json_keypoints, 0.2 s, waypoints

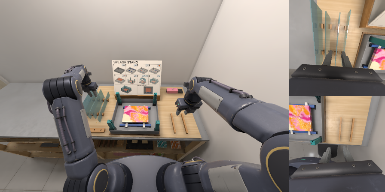R 359 -215 260, 9 3 -100, 13 -99 -2, 40. L 575 402 177, 0 0 -100, -2 -100 0, 30. Base. Head 0 47. Camera 53 1 731, 68 0 -73, 0 -100 0
{"right": {"points": [348.0, -218.1, 379.9, 355.2, -185.1, 261.0, 362.7, -244.2, 260.0]}, "left": {"points": [574.4, 402.3, 296.9, 574.3, 377.2, 177.0, 575.4, 426.8, 176.9]}, "base": [0.0, 0.0, 0.000], "head": [-0.001, 0.820]}

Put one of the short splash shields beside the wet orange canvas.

{"right": {"points": [342.6, -271.8, 378.9, 356.9, -237.1, 261.1, 368.1, -295.7, 260.3]}, "left": {"points": [578.4, 401.5, 295.0, 578.5, 376.6, 175.0, 579.4, 426.2, 175.0]}, "base": [-0.1, 0.0, 0.000]}
